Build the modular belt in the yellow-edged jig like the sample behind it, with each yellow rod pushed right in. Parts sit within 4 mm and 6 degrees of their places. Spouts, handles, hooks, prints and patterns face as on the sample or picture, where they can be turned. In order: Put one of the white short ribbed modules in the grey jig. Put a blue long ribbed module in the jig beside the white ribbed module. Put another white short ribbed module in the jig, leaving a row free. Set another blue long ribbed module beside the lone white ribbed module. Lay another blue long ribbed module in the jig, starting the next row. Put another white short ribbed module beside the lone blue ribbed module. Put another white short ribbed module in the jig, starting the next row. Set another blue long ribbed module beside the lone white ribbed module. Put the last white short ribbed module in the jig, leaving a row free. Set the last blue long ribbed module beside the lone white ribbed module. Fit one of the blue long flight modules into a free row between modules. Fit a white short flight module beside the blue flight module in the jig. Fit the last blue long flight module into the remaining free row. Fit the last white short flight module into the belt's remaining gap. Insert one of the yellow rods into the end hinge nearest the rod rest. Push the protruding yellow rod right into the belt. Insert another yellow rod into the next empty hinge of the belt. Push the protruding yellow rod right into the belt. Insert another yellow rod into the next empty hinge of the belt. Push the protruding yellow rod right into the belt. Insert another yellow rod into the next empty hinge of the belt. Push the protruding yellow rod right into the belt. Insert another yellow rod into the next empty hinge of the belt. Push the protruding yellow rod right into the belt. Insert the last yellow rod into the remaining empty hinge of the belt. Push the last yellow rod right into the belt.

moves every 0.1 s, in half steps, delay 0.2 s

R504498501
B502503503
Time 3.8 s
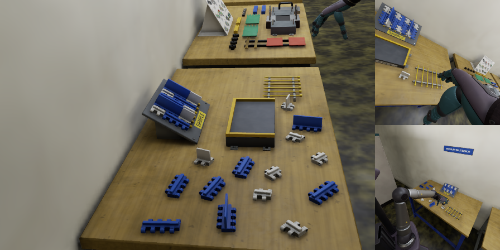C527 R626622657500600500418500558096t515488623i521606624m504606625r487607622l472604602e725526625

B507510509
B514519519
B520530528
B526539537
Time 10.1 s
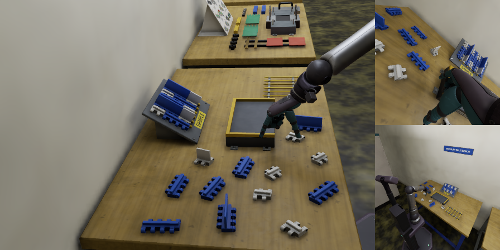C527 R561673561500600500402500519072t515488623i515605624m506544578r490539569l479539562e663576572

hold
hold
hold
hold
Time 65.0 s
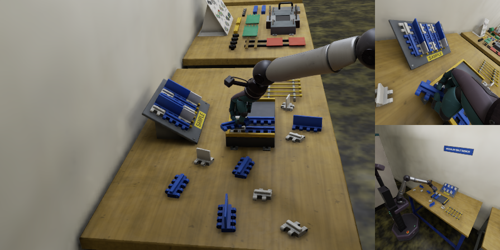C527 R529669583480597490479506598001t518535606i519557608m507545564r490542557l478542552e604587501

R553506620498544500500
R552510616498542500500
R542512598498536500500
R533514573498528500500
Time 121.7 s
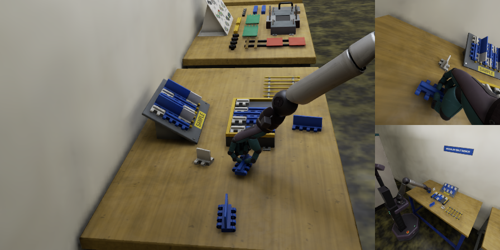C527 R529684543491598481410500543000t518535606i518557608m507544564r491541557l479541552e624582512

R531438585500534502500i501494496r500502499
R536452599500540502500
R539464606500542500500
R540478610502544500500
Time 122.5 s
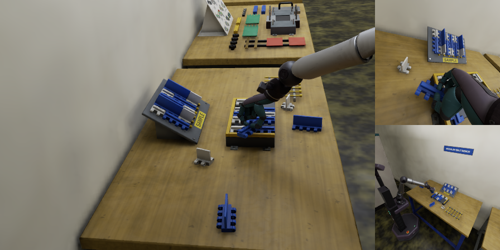C527 R539670574483598487436499577001t518535606i518557608m507545563r490543556l478542551e624580507

R540500608502544500500
R540498608502544502500
R538498608502544502500
R538498608502544500500
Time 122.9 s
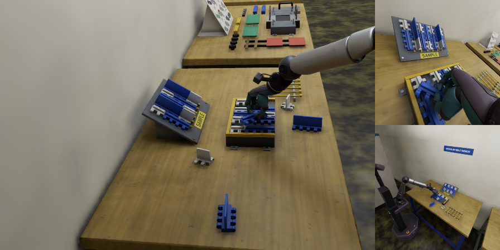C527 R546670594480598492458499591001t518535606i518557608m507545563r490543556l478542551e617584510

R538500608502544500500
R538500608502544500500
R538502608502544500500
R537504606502542500500
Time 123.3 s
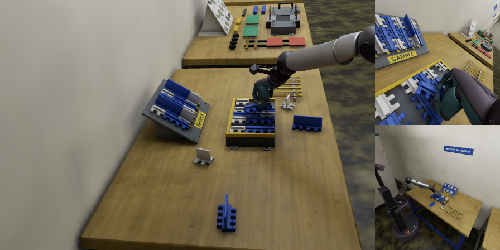C527 R552670614478598498484498599001t518535606i518557608m507545563r490543556l478542551e608590515

R535508601502540500500
R531512585502534500500
R522514563502526500500
R513512536502516500500
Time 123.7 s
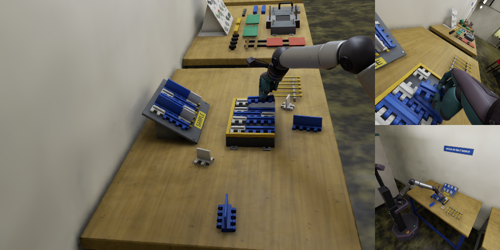C527 R558671633479598504510498600001t518535606i518557608m507545563r490543556l478542551e601600524

R508506517
hold
hold
hold
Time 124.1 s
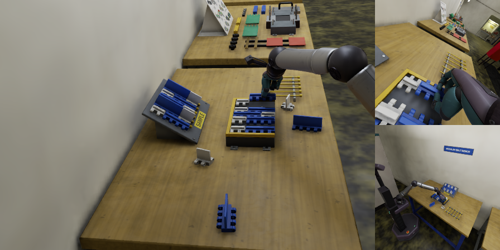C527 R560673640479598507519497598001t518535606i518557608m507545563r490543556l478542551e599605527

hold
hold
R501496496
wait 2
R502498496
hold
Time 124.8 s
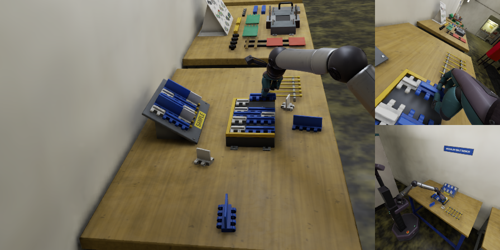C527 R560673639479598507519497598001t518535606i518557608m507545563r490543556l478542551e599604527

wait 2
R501506496500502500500
R499512496
R499518496
R498518498
R500518498
R500518498
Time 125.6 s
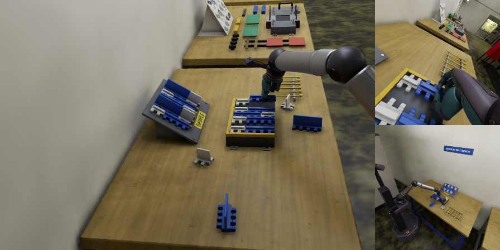C527 R560676639479598507520497598001t518535606i518557608m507545563r490543556l478542551e598605527

R500514500
R500510502
hold
hold
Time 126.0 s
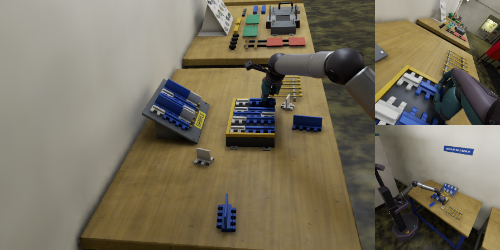C527 R560679639479598507520497598001t518535606i518557608m507545563r490543556l478542551e597606527

hold
Rt500505498i501495497
Rt500502499i500498499
R502496500t500499500i500501500
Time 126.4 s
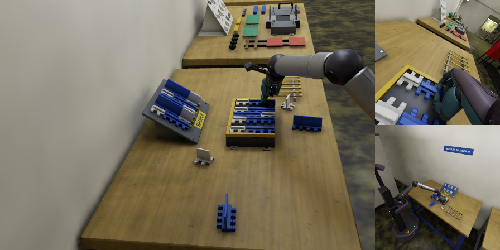C527 R560679640479598507520497598001t518535606i518557608m507545563r490543556l478542551e597607528

Rt500496501i499503500
Rt500495500i499504500
hold
Rt500499500i500503500m500499504r500498504l501498502
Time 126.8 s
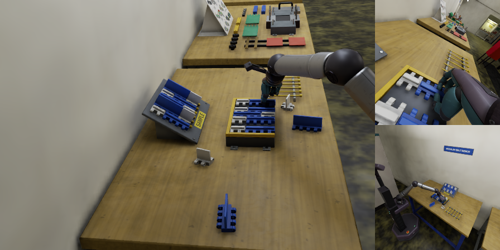C527 R560679640479598507520497598006t517532606i518560608m507545563r490543556l478542551e597607528

Rm500498507l500499503
Rm499499509r500498507l501498506
R500496498r500500504l500500504
R500492498m500501504r500500503l500499502
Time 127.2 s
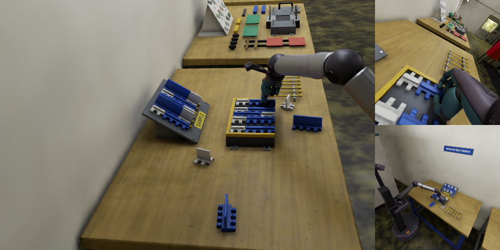C527 R560679640479598507520497598007t517531606i518563608m507543569r490541560l478540554e597607528

R500482498r500500502l500500502
R505466495500502498500m500500502r500500502
R512438485r500500502
R521420477499504496500r500500502l500500501
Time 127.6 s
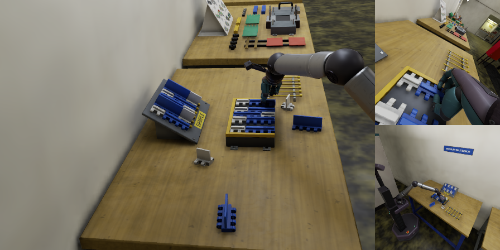C527 R560677640480598507520497598008t517531606i518563608m507544573r490541564l478540558e597606527

R519434478l500500501
R512464487r500499501
hold
R502498498l501499501
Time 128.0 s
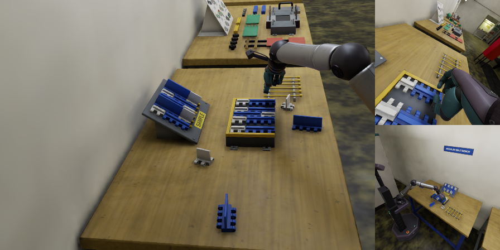C527 R563666637482598507522497598008t517531606i518563608m506543574r490541566l478540559e599601523

hold
hold
Rt500497504i499504506m500500504
Rt500486514i498517515m499504521
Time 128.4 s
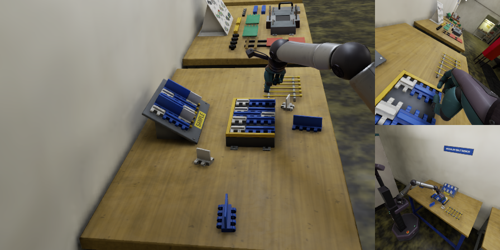C527 R563666637482598507522497598008t517531606i518563608m506543574r490540566l479539560e599601523

Rt500473518i500531517m498525543
Rt500467513i505533510m498550546
Rt499471504i504523501m501558529
Rt498483499i506512498
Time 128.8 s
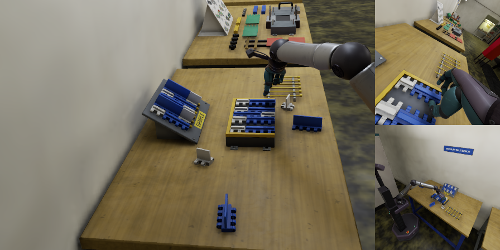C527 R563666637482598507522497598058t517506624i518594626m504564616r490540566l479539560e599601523

Rt498491498m502520500
hold
hold
hold
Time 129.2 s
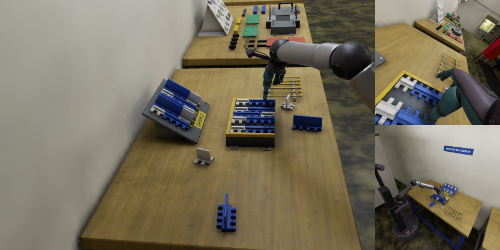C527 R563666637482598507522497598096t515488623i524606624m506606626r490540566l479539560e599601523

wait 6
R502498496t500508501i500494501m500495499
R507496493t500517501i500485501m500488499
R512496487500502498500t500516501i500486501m500489500
R517496480t500513500i500488500m500487500
R524498473499504496500t500514500i500489500m500487500
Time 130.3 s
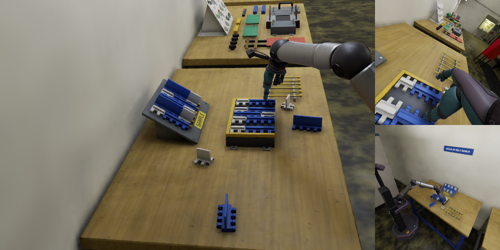C527 R564666636482598507522497598078t515502624i524592626m506596625r490540566l479539560e600600523

R529498465499504496500t500515500i500489500m500488500
R535498460497506494500t500514500i500489500m500488500
R538498455497506494500t500511500i500488500m500488500
R542498453497506494500t500509500i500488500m500488500
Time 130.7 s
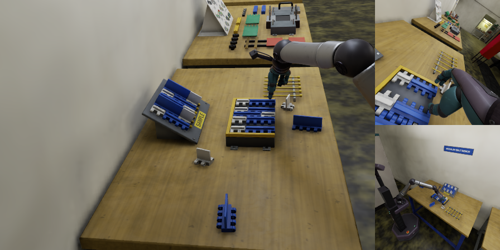C527 R568666631485599507524497597048t515518624i524580626m506582625r490540566l479539560e600597518

R543500451497506494500t500508500i500487500m500488500
R544500453497506494500t500508500i500494500m500488500
R542502453495506493500t500503500i500494500m500495500
R542502453495506491500t500503500m500495500e514476468
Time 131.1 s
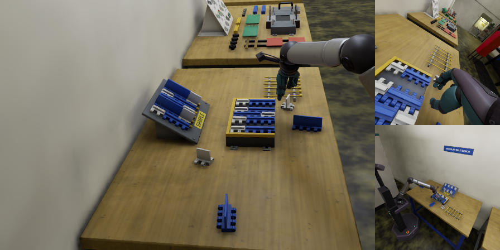C527 R575666623488599505527498596026t515527624i524566626m506569625r490540566l479539560e601593512

R543504451497506492500t500506498i500494499m500497499l500500499
R543506451497508492500t500502500i500499500m500498500l500501500
R544508453497508494500t500507498i499496499m500497499r500500499l500500499
R542510455495506493500t500497501i500501500m500501501r500500501l500500501
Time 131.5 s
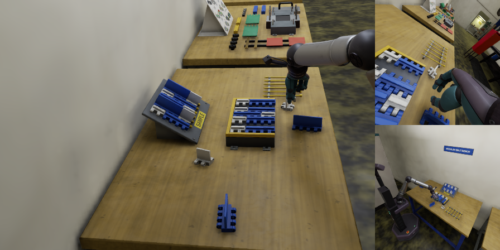C527 R583667614494600504532499595013t515533624i524561625m506562625r490540566l479539559e604588504

R540512455495506493500t500498501i500501500
R538514458497506494500r500500501
R533516464497506496500
R526518471
